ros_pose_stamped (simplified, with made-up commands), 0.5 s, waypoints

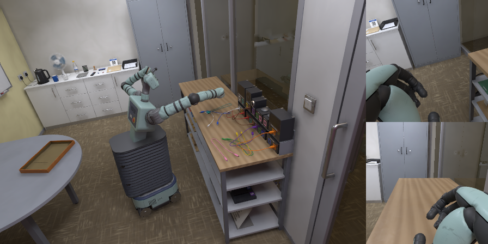R 674 -91 157, -42 63 -66, 69 69 22, 15, tips 14 20 91, 14 59 92, 6 37 62. L 423 482 241, 52 -5 -85, -10 -100 0, 15, tips 14 -20 91, 14 -59 92, 6 -36 62. Base. Camera -305 -1760 1013, 34 80 -49, 88 -45 -13
right_pose: {position: {x: 0.6740, y: -0.0905, z: 0.1568}, orientation: {x: -0.307, y: -0.858, z: -0.247, w: 0.330}}
right_gripper: {position: 0.0148}
right_thumb: {thumb_x: 0.0144, thumb_y: 0.0203, thumb_z: 0.0909}
right_index: {index_x: 0.0141, index_y: 0.0588, index_z: 0.0917}
right_middle: {middle_x: 0.0056, middle_y: 0.0365, middle_z: 0.0618}
left_pose: {position: {x: 0.4232, y: 0.4819, z: 0.2412}, orientation: {x: 0.962, y: -0.047, z: 0.269, w: 0.015}}
left_gripper: {position: 0.0149}
left_thumb: {thumb_x: 0.0140, thumb_y: -0.0200, thumb_z: 0.0906}
left_index: {index_x: 0.0140, index_y: -0.0589, index_z: 0.0917}
left_middle: {middle_x: 0.0056, middle_y: -0.0361, middle_z: 0.0623}
base: {forward: 0.0000, left: 0.0000, turn_left: 0.000}

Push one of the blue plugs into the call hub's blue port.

right_pose: {position: {x: 0.6598, y: -0.0896, z: 0.1429}, orientation: {x: -0.226, y: -0.924, z: -0.078, w: 0.299}}
right_gripper: {position: 0.0147}
right_thumb: {thumb_x: 0.0145, thumb_y: 0.0205, thumb_z: 0.0909}
right_index: {index_x: 0.0139, index_y: 0.0594, index_z: 0.0916}
right_middle: {middle_x: 0.0056, middle_y: 0.0372, middle_z: 0.0613}
left_pose: {position: {x: 0.4230, y: 0.4822, z: 0.2414}, orientation: {x: 0.962, y: -0.047, z: 0.270, w: 0.015}}
left_thumb: {thumb_x: 0.0141, thumb_y: -0.0199, thumb_z: 0.0906}
left_index: {index_x: 0.0142, index_y: -0.0589, index_z: 0.0917}
left_middle: {middle_x: 0.0056, middle_y: -0.0362, middle_z: 0.0617}
base: {forward: 0.0001, left: 0.0000, turn_left: 0.000}
